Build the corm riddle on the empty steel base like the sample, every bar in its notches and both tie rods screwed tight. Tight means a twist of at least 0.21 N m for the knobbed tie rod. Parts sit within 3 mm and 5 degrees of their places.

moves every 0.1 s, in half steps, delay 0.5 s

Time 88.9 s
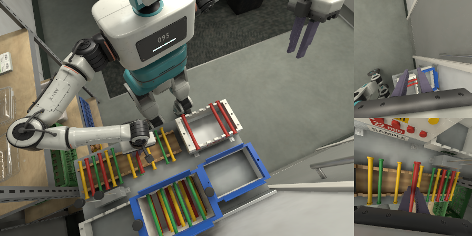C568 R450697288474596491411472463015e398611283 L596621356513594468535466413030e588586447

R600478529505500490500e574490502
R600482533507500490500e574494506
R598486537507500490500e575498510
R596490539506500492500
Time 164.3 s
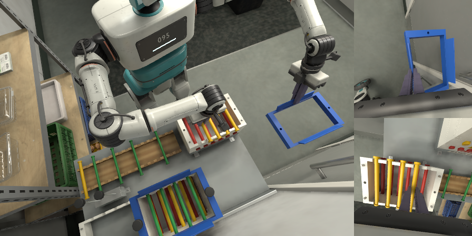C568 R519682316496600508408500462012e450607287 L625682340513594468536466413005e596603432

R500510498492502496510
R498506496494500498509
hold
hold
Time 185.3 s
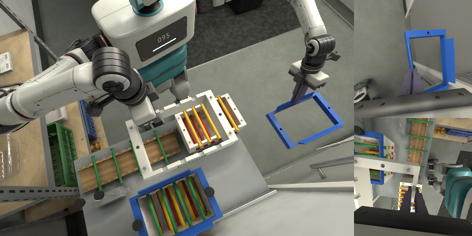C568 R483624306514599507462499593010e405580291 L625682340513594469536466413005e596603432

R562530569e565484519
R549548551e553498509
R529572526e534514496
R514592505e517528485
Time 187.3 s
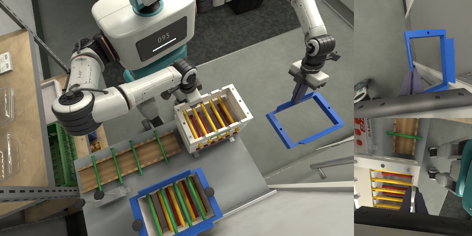C568 R511672335515599507462500592010e441586290 L625682340513594468536466413005e596603432

R498516498
R500516500496500496500
R500512500
R500508500
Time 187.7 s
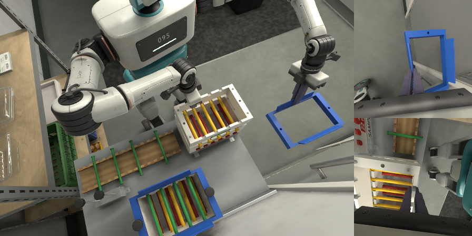C568 R511673335516598506462500593010e440586290 L625682340513594468536466413005e596603432

R502504498
R500502496
R500504500
R498502504
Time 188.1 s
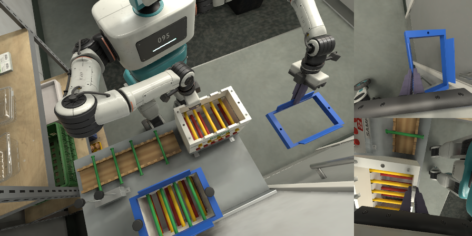C568 R511677335517598506462501592010e441587289 L625682340513594468536466413005e596603432

hold
R500506502500500502512
hold
hold
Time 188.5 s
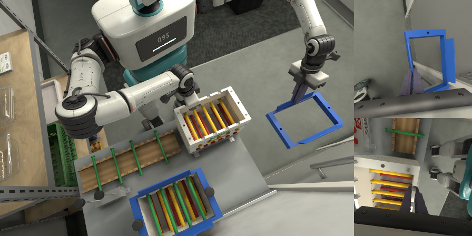C568 R511678335518598507462501592010e441588289 L625681340513594468536466413005e596603432

hold
hold
hold
hold
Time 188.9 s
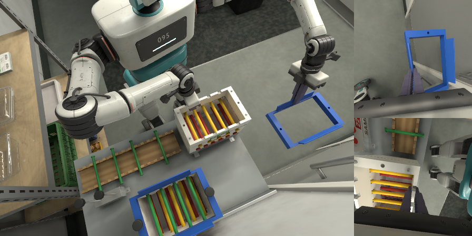C568 R511678335517598507462500592010e441589289 L625681340513594468536466413005e596603432

hold
hold
hold
hold
R500500500500500500478
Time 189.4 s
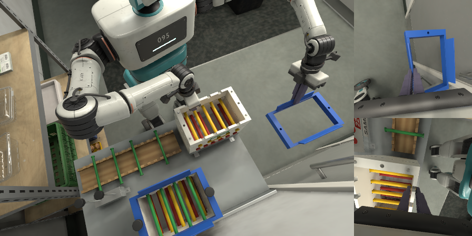C568 R511679335517598507462500592022e442589289 L625682340513594468536466413005e596603432

hold
hold
hold
hold
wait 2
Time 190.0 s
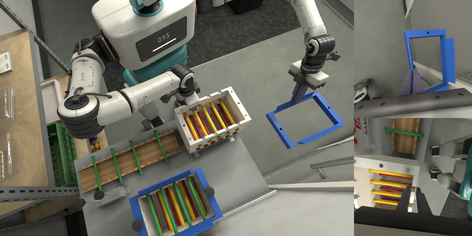C568 R511679336517598506462501592022e442588289 L625682340513594468536466413005e596603432

hold
R500500496
R500500494
R498500498
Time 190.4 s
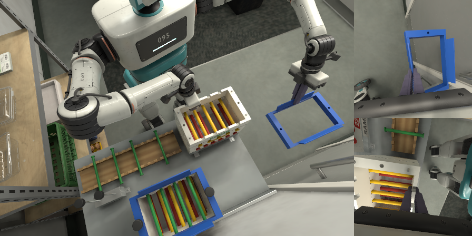C568 R511679336517598507462500592010e441589289 L625682340513594468536466413005e596603432

R498500504e506486508
hold
R500498502496500502512
R500498500
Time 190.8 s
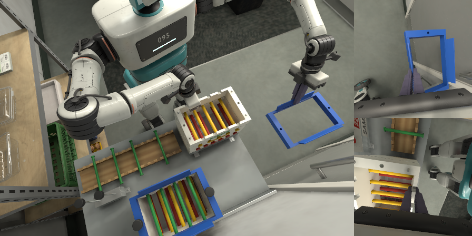C568 R511679335517598508462499592010e441589288 L625682340513594468536466413005e596603432

R500498500
hold
hold
R500500500498500500500
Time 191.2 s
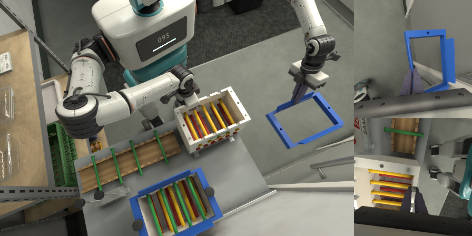C568 R511679335517598507462500593010e441588289 L625682340513594468536466413005e596603432

hold
hold
R500500500500500500478
hold
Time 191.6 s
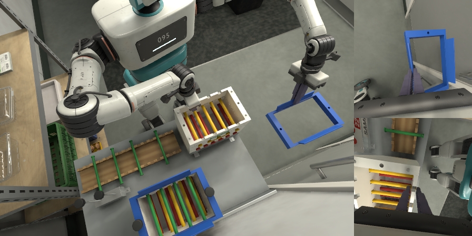C568 R511679336517598506462501593022e442587289 L625682340513594468536466413005e596603432

hold
hold
hold
hold
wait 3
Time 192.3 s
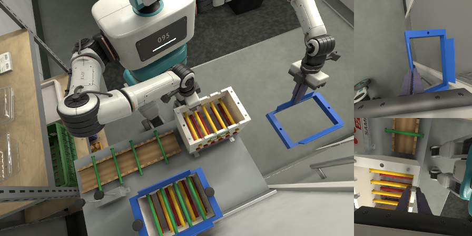C568 R511679335517598506462501593010e442587289 L625682340513594468536466413005e596603432

hold
R500498496
R500500492
R498500498
R496498506
R498496506
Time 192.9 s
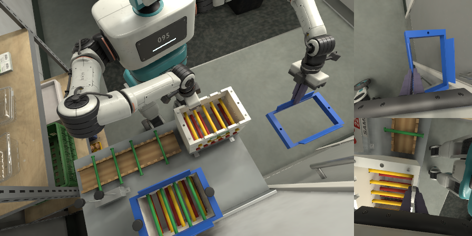C568 R511679336517598507462500592010e442588289 L625682340513594468536466413005e596603432

R500496502498500498512
hold
hold
hold
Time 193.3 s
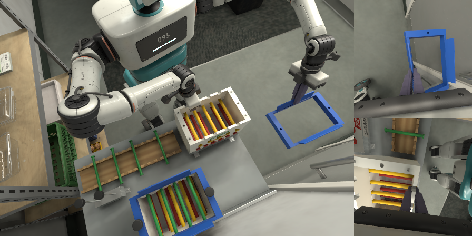C568 R511679335516598507462500592010e442588289 L625682340513594468536466413005e596603432

hold
R500500498500500500500
hold
hold
hold
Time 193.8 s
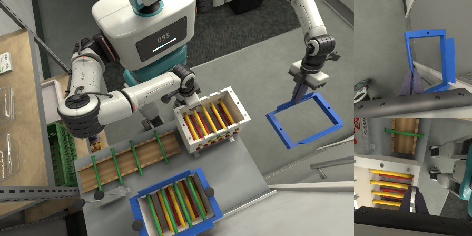C568 R511679336517598506462500592022e442588289 L625682340513594468536466413005e596603432

R494466498
R486432497500500500497
R480420493500496500500
R475424489500488502500
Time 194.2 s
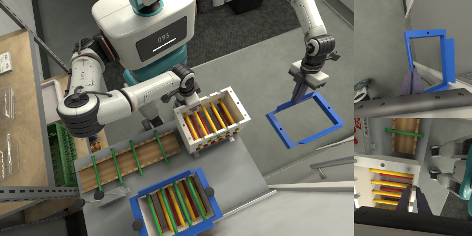C568 R511679335517598506462501592022e442588289 L625682340513594468536466413005e596603432

R459430480498478504500
R442440469498470504500
R434460461498466504500e425506492
R436482457498464504500
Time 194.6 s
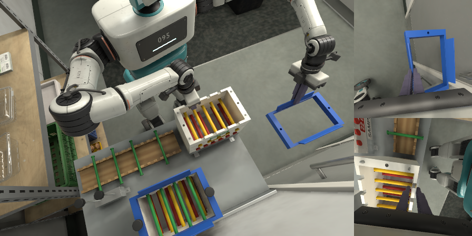C568 R509669335517598506461501592022e436583289 L625682340513594468536466413005e596603432

R440506459496464504500
R446524463496464504500
R450532467496466504500
R454536472496466504500
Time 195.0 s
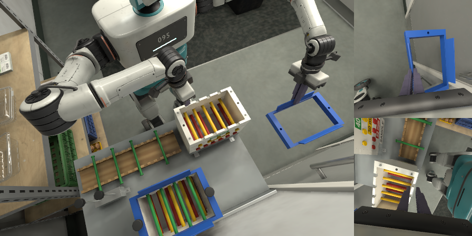C568 R499654329514599508445501584019e421582288 L625682340513594468536466413005e596603432

R461540474496464504500
R465542474496464502500e474522499
R469542476496464502500
R477544475494466502500
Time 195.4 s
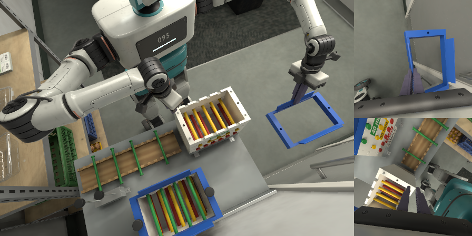C568 R486656321510599509424501565019e408590286 L625682340513594468536466413005e596603432

R485548473494466502500
R493550472496464502500
R499552472496464500500
R503556472496466500500
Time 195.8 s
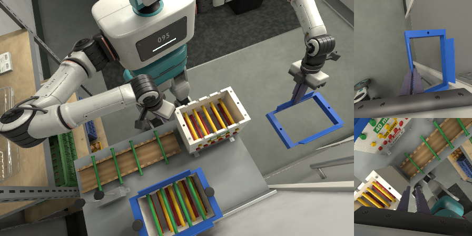C568 R477665315505599509409501542019e402596285 L625681340513594468536466413005e596603432

R501560476494466500500
R497566478494464500500
R493572478496464498500e504526498
R489578479496466498500
